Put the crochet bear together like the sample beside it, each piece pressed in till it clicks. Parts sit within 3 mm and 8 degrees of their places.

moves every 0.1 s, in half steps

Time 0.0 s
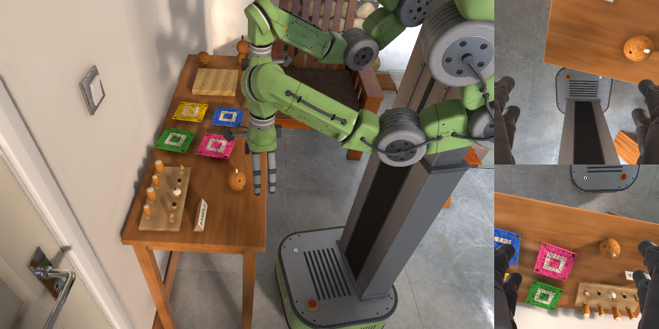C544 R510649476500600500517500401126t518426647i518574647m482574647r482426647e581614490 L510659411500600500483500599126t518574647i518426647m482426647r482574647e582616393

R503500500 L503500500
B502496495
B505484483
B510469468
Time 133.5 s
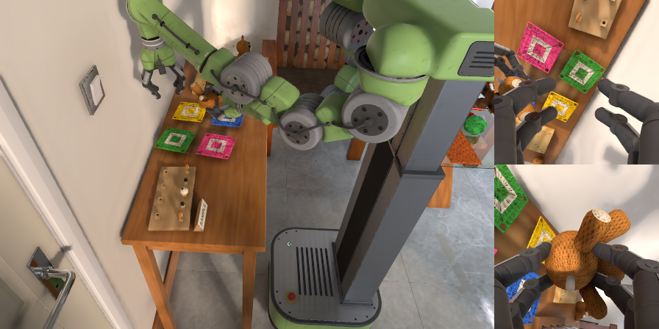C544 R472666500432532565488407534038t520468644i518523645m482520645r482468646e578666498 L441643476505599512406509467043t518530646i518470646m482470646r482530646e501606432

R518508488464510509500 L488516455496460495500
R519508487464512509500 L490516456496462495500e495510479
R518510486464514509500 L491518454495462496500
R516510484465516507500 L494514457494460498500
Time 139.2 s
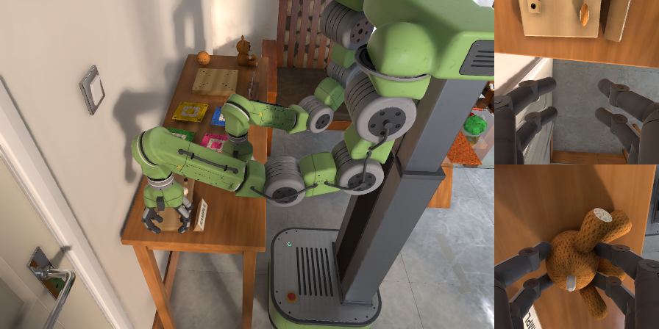C544 R495704447500600494599499489043t521467644i518525646m482522645r482467646e558670486 L452688387501600493600499503043t518530646i518470646m482470646r482530646e524652394

R502490501t500498500m500502500r500498500
R503478500t500498500i500501499m500502500r500498500
R503462500t499491501i500513500m500514500r500492500
R502450501t498486502i500520501m500523501r500487501
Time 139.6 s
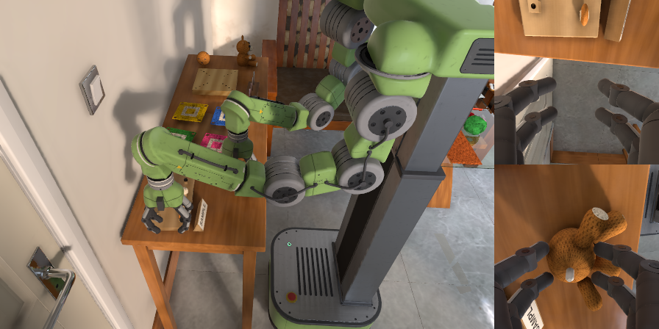C544 R495700446500600494599499489050t521463645i518528646m482526646r482463646e557666486 L452688387501600493600499503043t518530646i518470646m482470646r482530646e524652394

R502456501t498485502i500521501m500523501r500485501
R502470501t498491501i500514500r500491500
R502484501t499498501m500507500
Rt500501500i500503500
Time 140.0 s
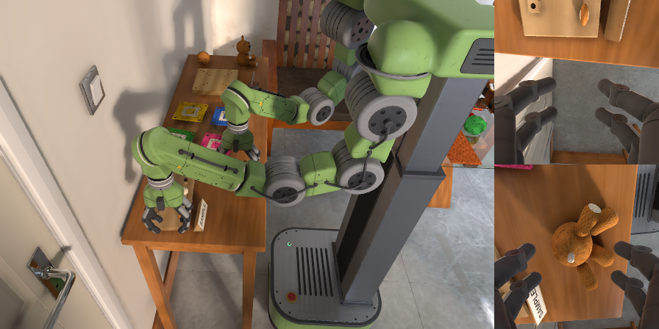C544 R495693447500600494599500489084t519449647i518548646m482548647r482450647e557661486 L452688387501600493600499503043t518530646i518470646m482470646r482530646e524652394

hold
Rm500501500
hold
R503490500 L502490501
R503474500e503460502 L502474501e497476500
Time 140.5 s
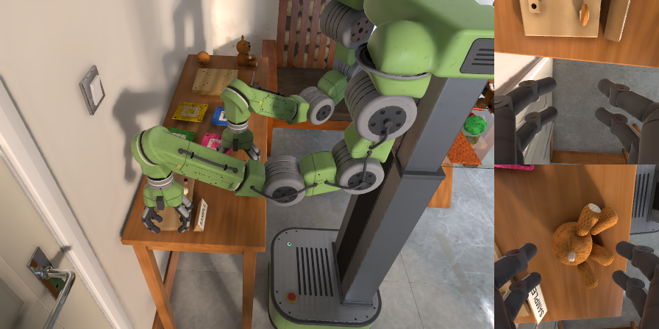C544 R495692447500600494599499489084t519450647i518550647m482550647r482450647e557661486 L452687387501600493600499503043t518530646i518470646m482470646r482530646e524651394

R502458501e505444504 L502456501e497458500
R502446501e502442501 L502444501e497446500
R502442501e498446499 L504440501e497444500
R502444501e498448499 L503444500e497448500
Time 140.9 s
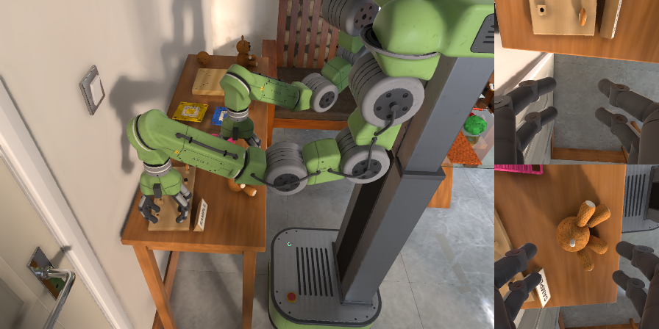C544 R495683447500600494599500489084t519450647i518550647m482550647r482450647e557649486 L452677387501600493600499503043t518530646i518470646m482470646r482530646e524641394

R502450501e498452499 L502450501e497452500
R502458501e500458500 L502458501e497456500
R503468500e502464501 L502466501e500464500
R503484500e503480500 Le500482500
